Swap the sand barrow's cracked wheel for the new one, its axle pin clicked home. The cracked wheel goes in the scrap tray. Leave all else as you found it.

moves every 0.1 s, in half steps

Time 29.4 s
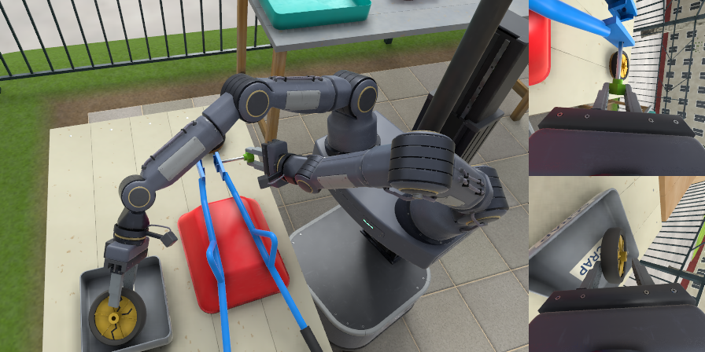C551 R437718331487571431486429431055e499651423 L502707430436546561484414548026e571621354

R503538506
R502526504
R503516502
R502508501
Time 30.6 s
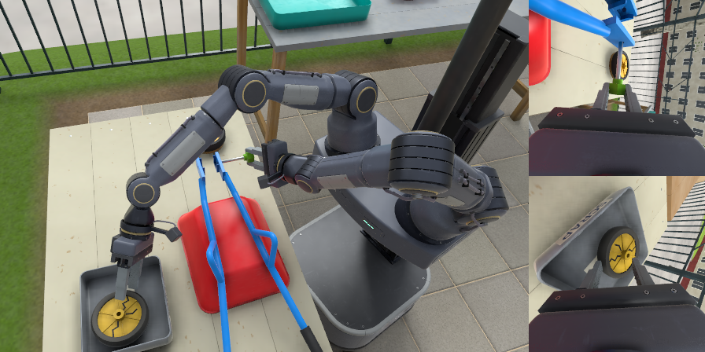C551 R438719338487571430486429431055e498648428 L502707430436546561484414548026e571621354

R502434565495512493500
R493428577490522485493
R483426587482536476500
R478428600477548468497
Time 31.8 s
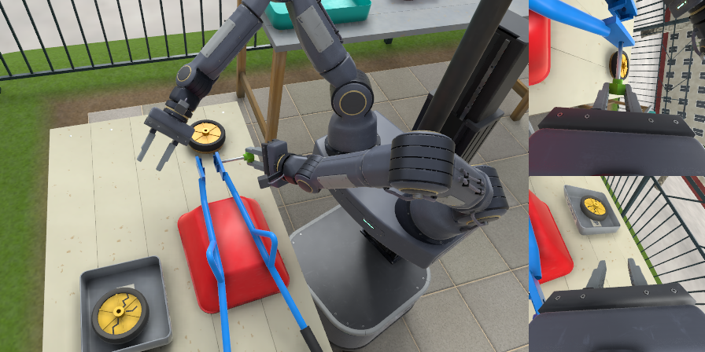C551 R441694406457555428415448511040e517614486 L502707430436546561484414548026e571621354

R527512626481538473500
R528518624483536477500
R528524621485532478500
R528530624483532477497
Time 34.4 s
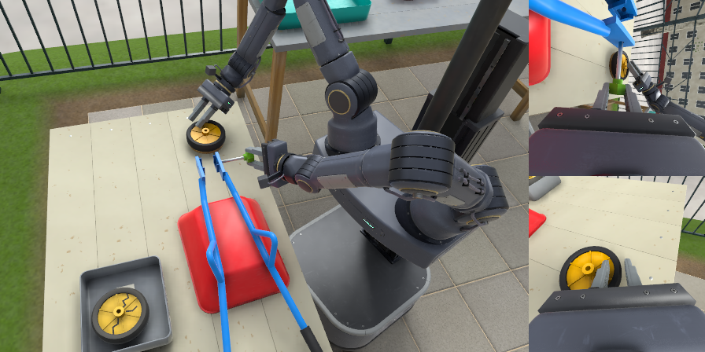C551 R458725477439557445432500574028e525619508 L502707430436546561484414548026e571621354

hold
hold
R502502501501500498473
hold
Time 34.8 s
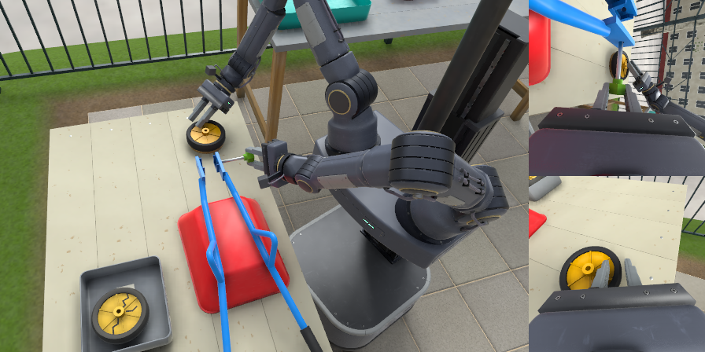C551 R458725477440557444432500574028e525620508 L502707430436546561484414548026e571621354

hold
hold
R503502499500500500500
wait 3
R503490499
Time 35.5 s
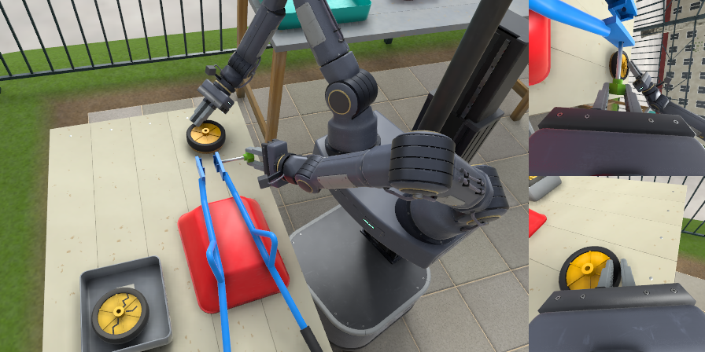C551 R458725477440557444432500574013e525620508 L502707430436546561484414548026e571621354

R504474498502498501500
R506450490506490510500
R511436481510482522500
R514430467516472537500
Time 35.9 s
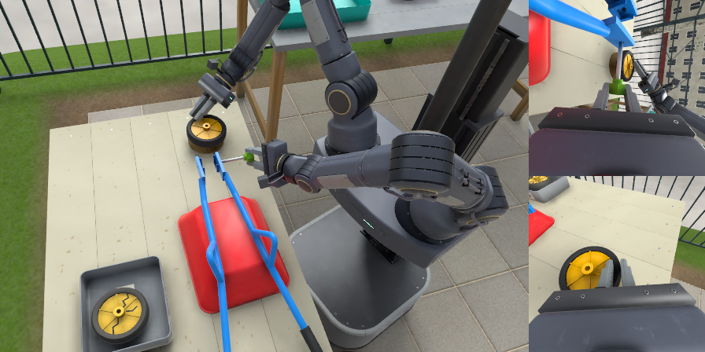C551 R459716475439555443428491568013e530614504 L502707430436546561484414548026e571621354

R518434457522462547500
R519436454523458552500
R520436452525456553500
R521436450525458553500
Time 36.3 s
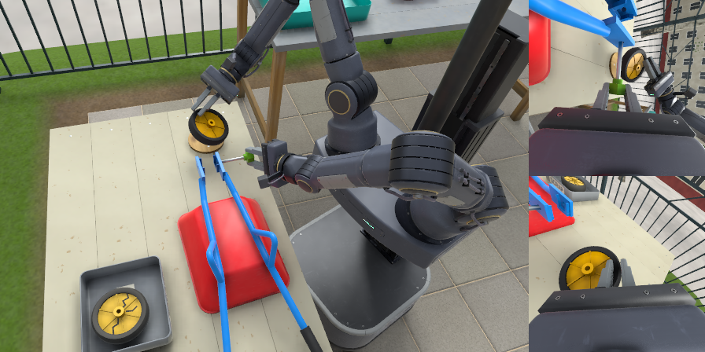C551 R462704467439544434421457544013e536608501 L502707430436546561484414548026e571621354

R523436447525458553500
R525436443525456553500
R529438441525456553500
R531436437525456553500
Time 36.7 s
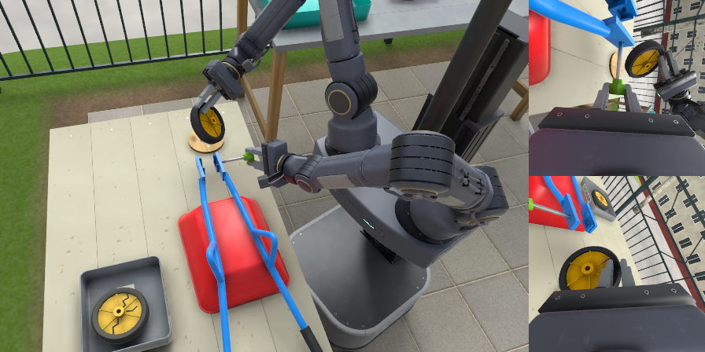C551 R467689453448534422441419504013e541603495 L502707430436546561484414548026e571621354

R530436434525456553500
R531438433525456553500
R533440429525456553500
R537454420524460551500
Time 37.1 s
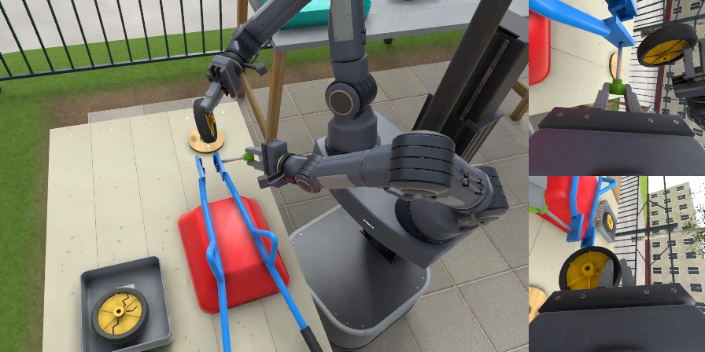C551 R474676438462532413481406473013e549598489 L502707430436546561484414548026e571621354

R540470410520464546500
R535492414514474531500
R528510431508486518500
R520514449504492509500
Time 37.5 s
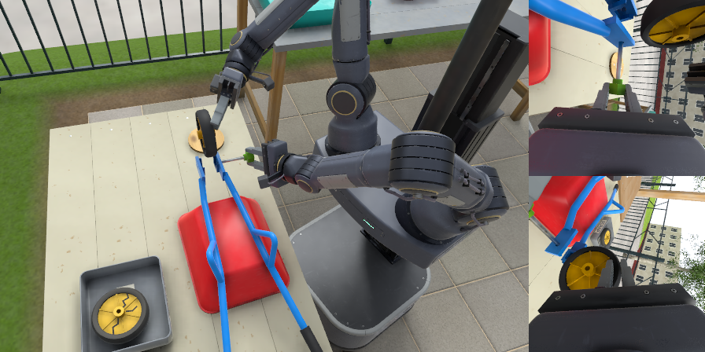C551 R481674420471534410512408461013e550597488 L502707430436546561484414548026e571621354

R513510468502496504500
R509502484502498504500
R506500494
hold
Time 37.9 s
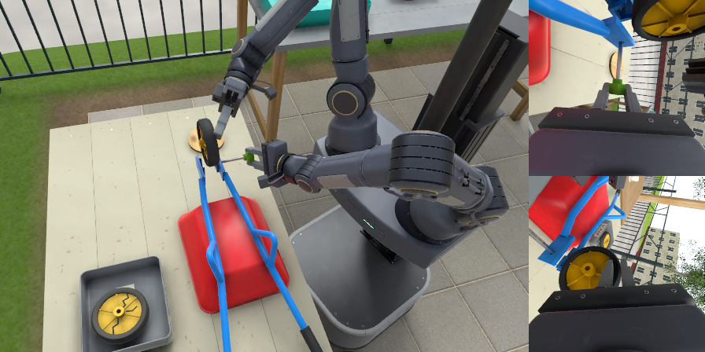C551 R482675416473535410515409460013e549598488 L502707430436546561484414548026e571621354

hold
R503498499
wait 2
R502502497
R503506495499500502500
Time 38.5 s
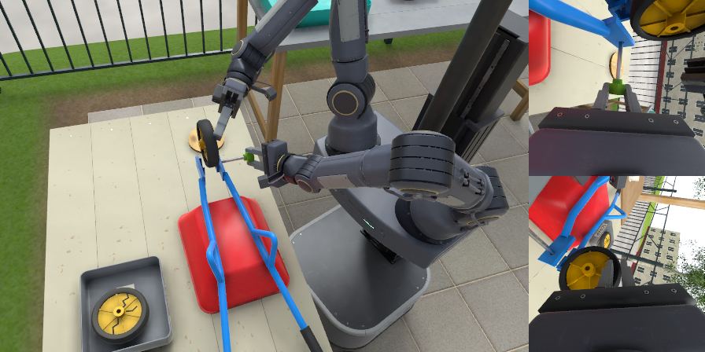C551 R482676415472535410515409460013e549598488 L502707430436546561484414548026e571621354

R503508495
R504508498
R503508499
R502508501
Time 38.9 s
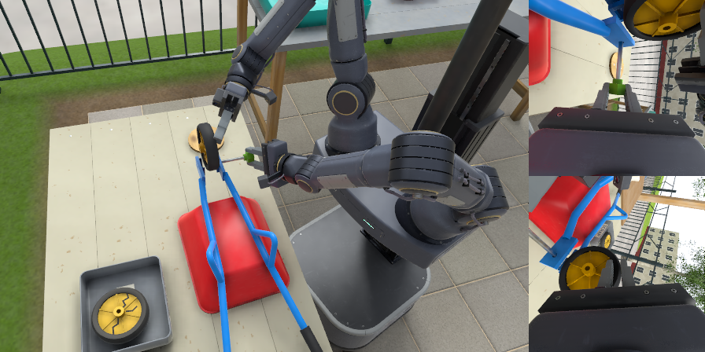C551 R482678415472534410515409461013e546599489 L502707430436546561484414548026e571621354

R502510501
R503510499
R503510499
R503508499
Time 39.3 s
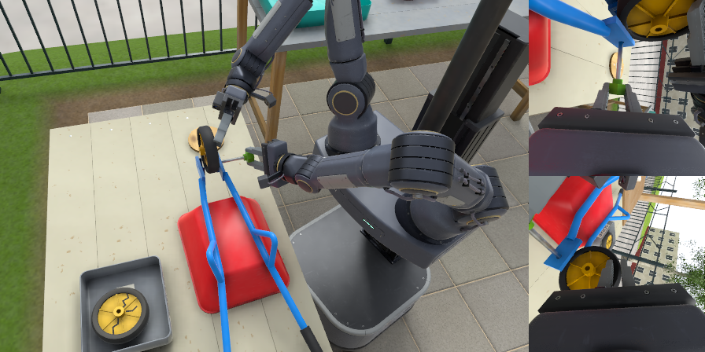C551 R482681415472534410515409461013e544600490 L502707430436546561484414548026e571621354

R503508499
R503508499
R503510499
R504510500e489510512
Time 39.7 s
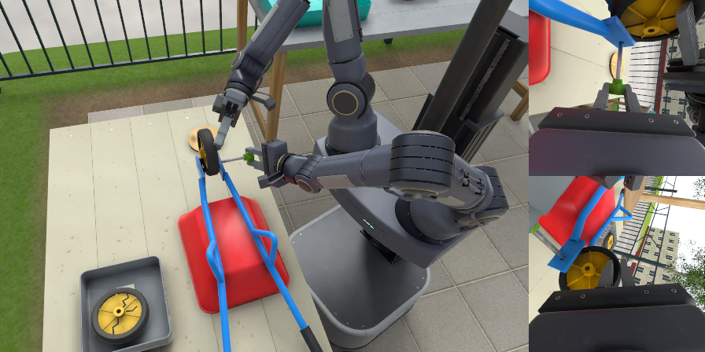C551 R482683415472534410515409461013e541601491 L502707430436546561484414548026e571621354

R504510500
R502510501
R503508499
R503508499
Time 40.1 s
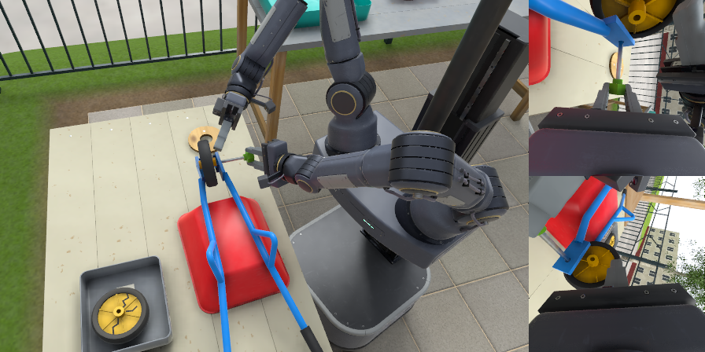C551 R483686415472534410515409461000e539603493 L502707430436546561484414548026e571621354

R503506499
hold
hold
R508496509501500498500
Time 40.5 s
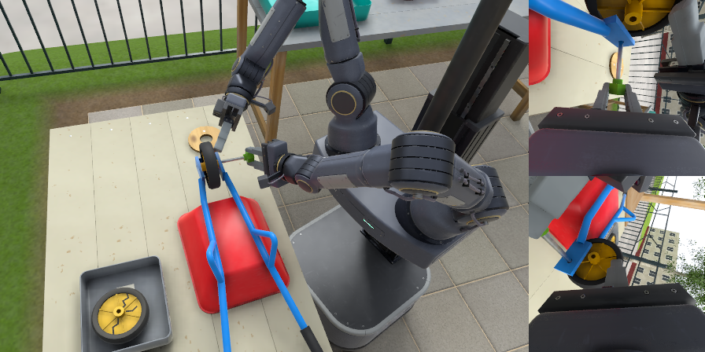C551 R483686415472534410515409461000e538604494 L502707430436546561484414548026e571621354

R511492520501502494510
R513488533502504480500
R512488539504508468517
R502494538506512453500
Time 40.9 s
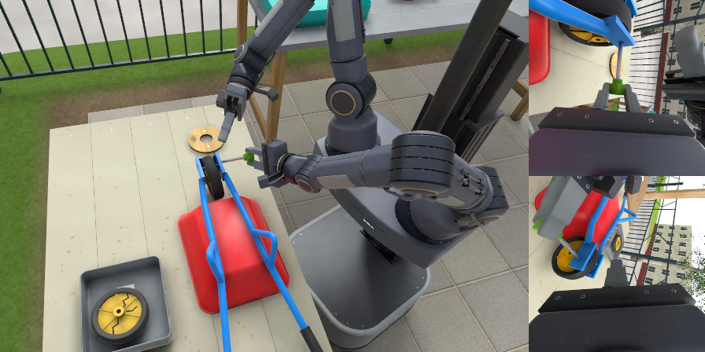C551 R485684422475541412497409458000e545600491 L502707430436546561484414548026e571621354

R489498531509514440526
R481500529508516433500
R484500528509516432534
R486500524509516432500
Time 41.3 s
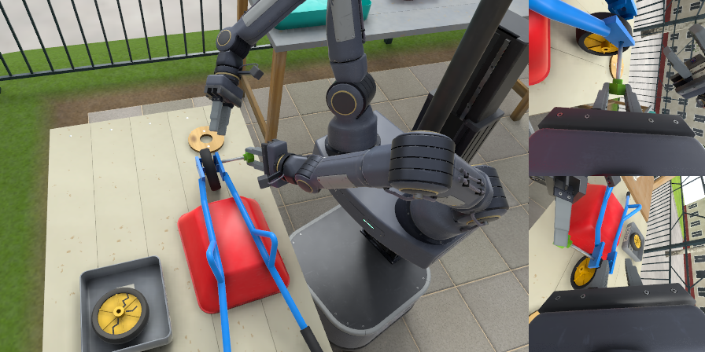C551 R481685429490556418450426456034e545600490 L502707430436546561484414548026e571621354

R485500522508516433512
R483502513509518432500
R481506505511518433504
R480508495509516436500
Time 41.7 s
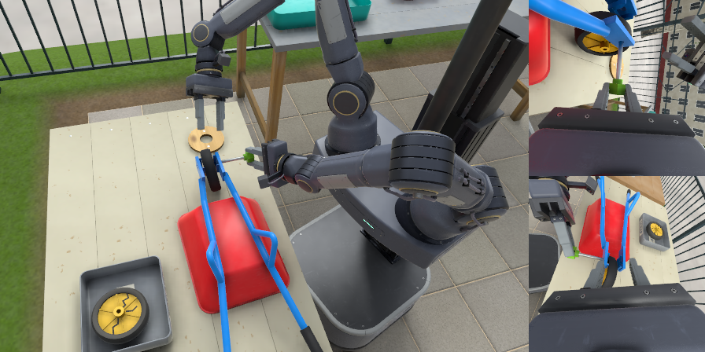C551 R476686431510561422416464460045e535605493 L502707430436546561484414548026e571621354

R479508493507514439503
R482506492506512448500
R488504493506510462500
R494502494504508472500
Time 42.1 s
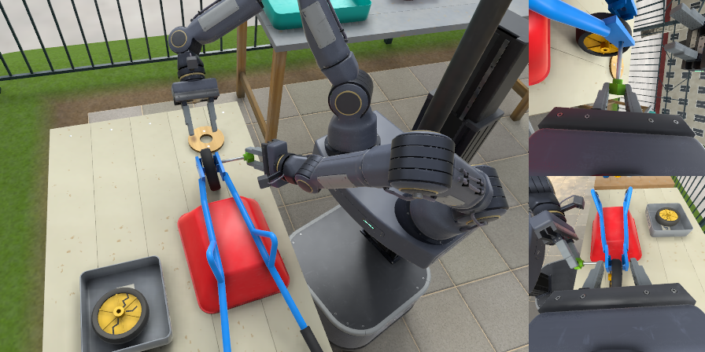C551 R472687430526559423406498467048e523612493 L502707430436546561484414548026e571621354

R498500496503506483500
hold
R501498498499500497500
hold
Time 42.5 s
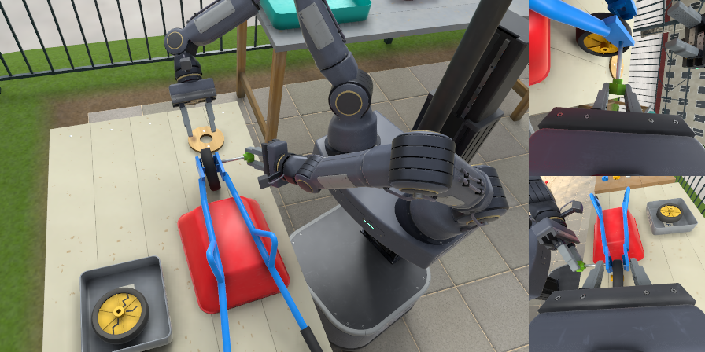C551 R472688429528557423405504468048e521613492 L502707430436546561484414548026e571621354

hold
hold
R502504505500502500500
R499514513501502498500
R497532526501502494500
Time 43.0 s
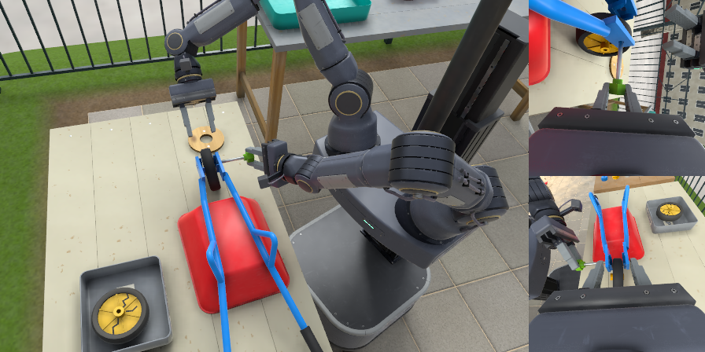C551 R471689431528557423405504469048e520614493 L502707430436546561484414548026e571621354

R495546536502502492500e474530517
R494560547503502490500
R495568550504502489500
R500566528503502490500
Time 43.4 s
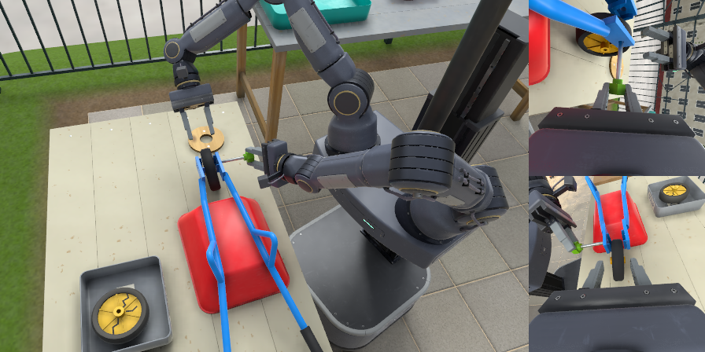C551 R470702440531557424405513471048e514622496 L502707430436546561484414548026e571621354

R507556499503502495500
R515542478
R517528470
R516520472
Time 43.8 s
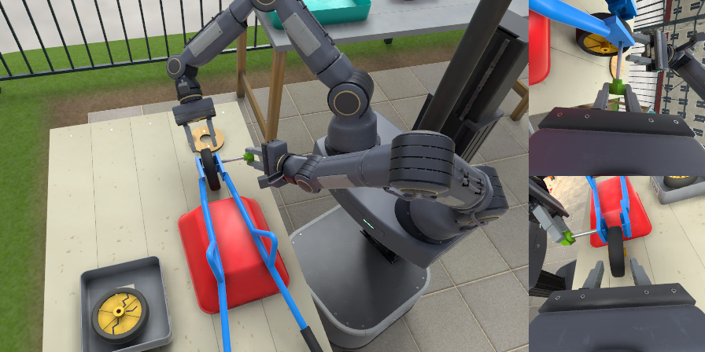C551 R472712437532557424405515472048e510626496 L502707430436546561484414548026e571621354

R511512481
R506504490
R503500495
hold
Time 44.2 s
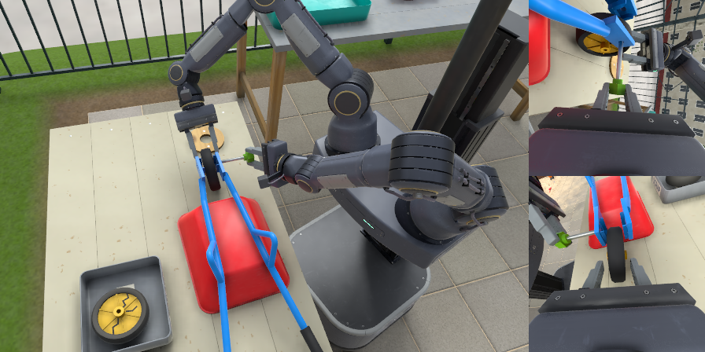C551 R473714435532557424405515472048e509626495 L502707430436546561484414548026e571621354

hold
R503498499500500500460
R503498499500500500460
R503498499500500500460
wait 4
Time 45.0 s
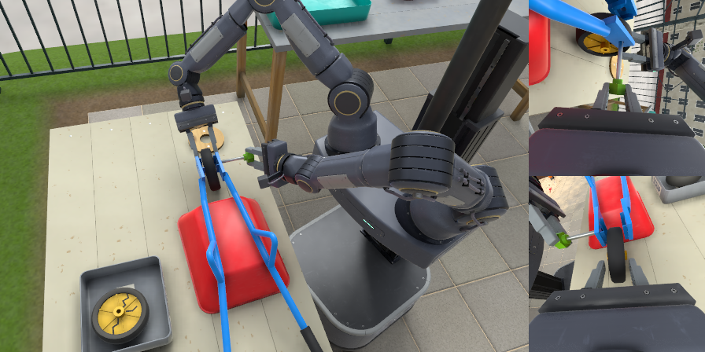C551 R473714434532557424405515472036e509626495 L502707430436546561484414548026e571621354

R502498501500500500460
R502498501500500500472
hold
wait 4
R499494506
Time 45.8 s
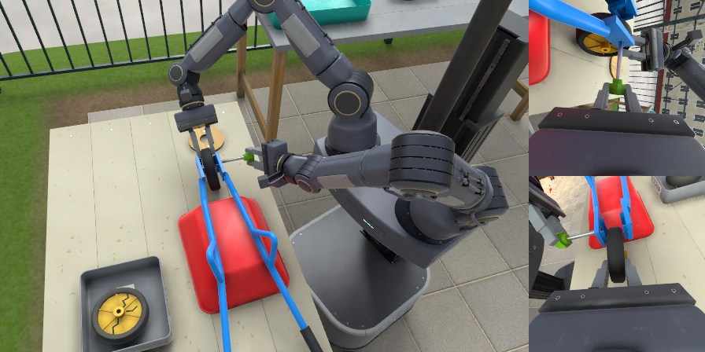C551 R473714435532557424405516472028e509627495 L502707430436546561484414548026e571621354

R496490519
R491486536
R486482549
R484476557
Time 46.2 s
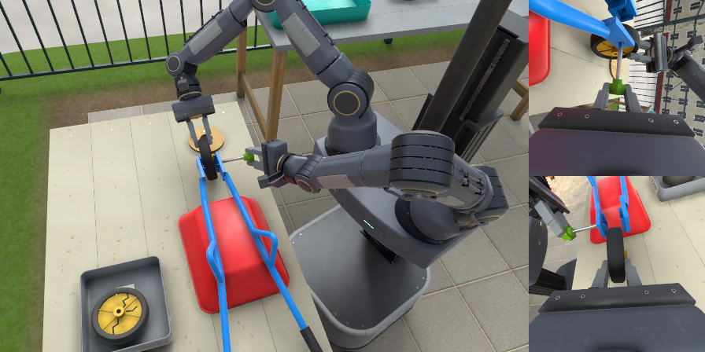C551 R470712442532557424405516472028e510626497 L502707430436546561484414548026e571621354

R482466556498498503500
R485434535496494511500
R489402512495490518500
R498388483495490518500e539456492
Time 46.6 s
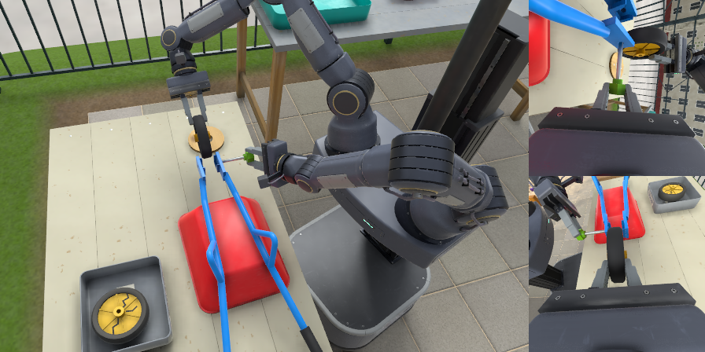C551 R466695449530558424406506467028e515621498 L502707430436546561484414548026e571621354

R507396463495492513500
R517416441496496507500
R527442424498498503500
R527474428
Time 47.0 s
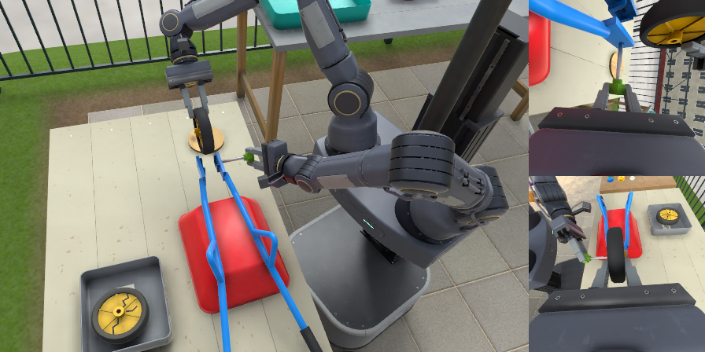C551 R470680436529558424407500464028e522613494 L502707430436546561484414548026e571621354

R523496444
R517504462497500501500
R512504475
R508502486
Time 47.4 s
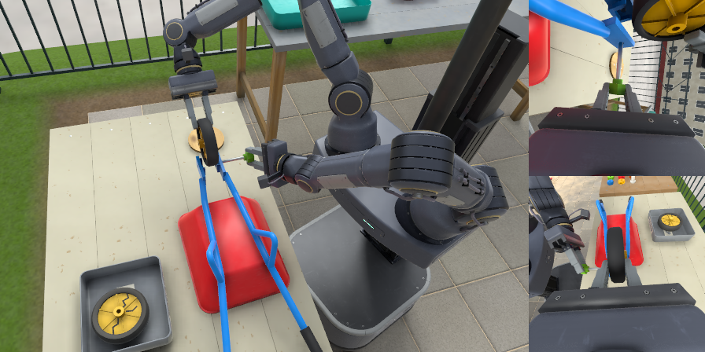C551 R473681428529557423407500464028e523611492 L502707430436546561484414548026e571621354

hold
hold
R503498499
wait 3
R505502498
R505506498
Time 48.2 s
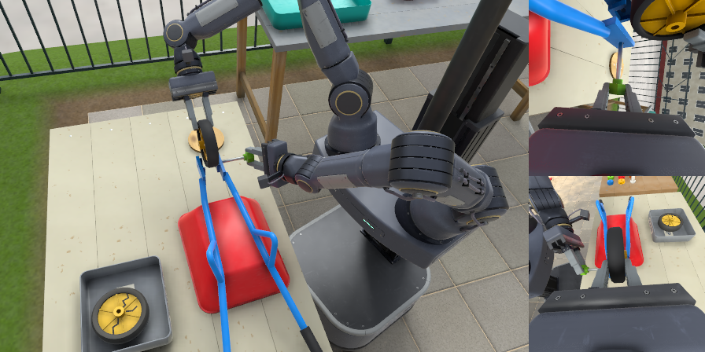C551 R473681428529557424407500464028e523611492 L502707430436546561484414548026e571621354

R505508498
R503510499
R503508499
R502508501
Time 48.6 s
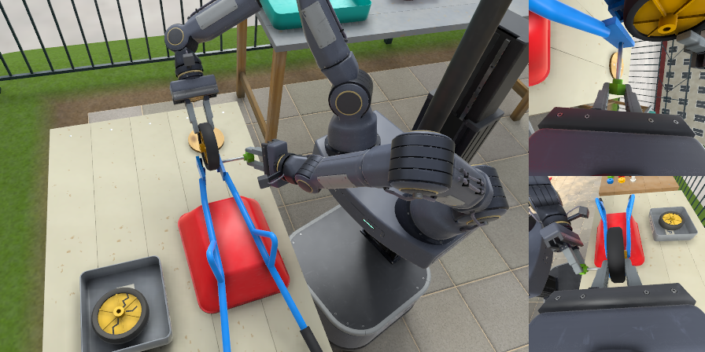C551 R474684428529557423407500464028e522612492 L502707430436546561484414548026e571621354

R502508501
R503510499
R503510499
R503508499
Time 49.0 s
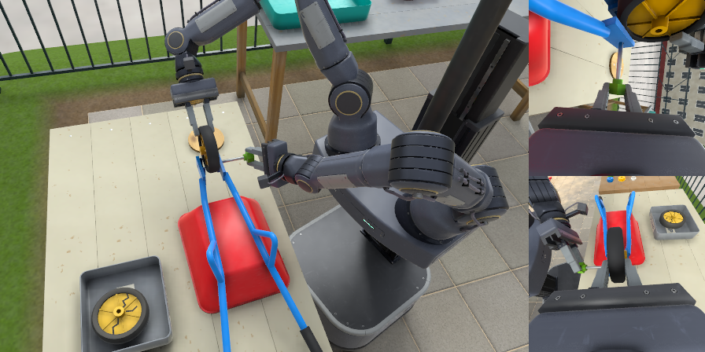C551 R474686428529557423407500464028e521613492 L502707430436546561484414548026e571621354

R503508499
R503510499
R503510499
R503508499
